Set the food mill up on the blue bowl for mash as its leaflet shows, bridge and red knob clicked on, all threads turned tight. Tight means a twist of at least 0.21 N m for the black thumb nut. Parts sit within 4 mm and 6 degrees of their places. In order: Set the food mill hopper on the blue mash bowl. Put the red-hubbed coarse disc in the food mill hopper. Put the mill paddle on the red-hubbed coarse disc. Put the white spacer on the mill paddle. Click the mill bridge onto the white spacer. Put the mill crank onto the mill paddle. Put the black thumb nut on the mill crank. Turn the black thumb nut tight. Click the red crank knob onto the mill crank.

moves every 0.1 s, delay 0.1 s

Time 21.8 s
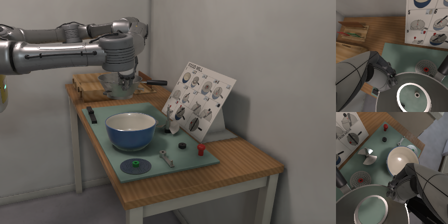C520 R460585571481584551531555422000t517543634i526556636m506556635r489547561e464535483 L459584615483584449473446420000t517457634i525443635m507443634r489453561e379542654

R505500451500508501500t504541477 L519499450500508499500t504461478
R506500451499508500500t504541477 L519500450500508499500t504461478
R506499452499508500500t504541477 L520499451500508499500t504461478
R506500453500508500500t504541477m499482489 L519499451500508500500t504461478
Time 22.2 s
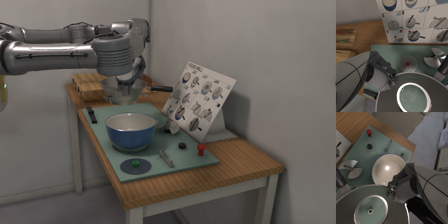C520 R464584549487584553521554419000t517543634i526556636m506556635r489547561e464533463 L468584593477584451463446424000t517457634i525443635m507443634r489453561e392541642

R505500453500508501500t504541477 L518499451499508500500t504461478m498518489
R505499454500508501500t504541477 L518499451499508499500t503461478
R505500454500508500500t504541477 L518500451500508499500t503461478
R505502455500508500500t504541477 L518501452500508499500t503461478
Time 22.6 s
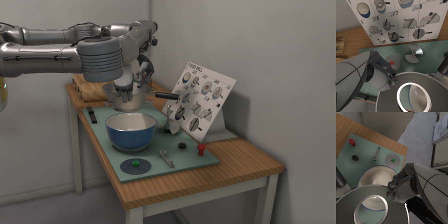C520 R467585529494584554511555417000t517543634i526556636m507556635r489547561e460532442 L477585572470584454454446430000t517457634i525443635m507443634r489453561e404540626

R504504456500508500500t504541477 L517504452499508499500t503461478
R503509465499507500500t504541477 L513509461499506499500t503461478
R502514480t504541477 L507514478500503499500t503461478
R501515493500501500500t504540477 L502515492t503461478
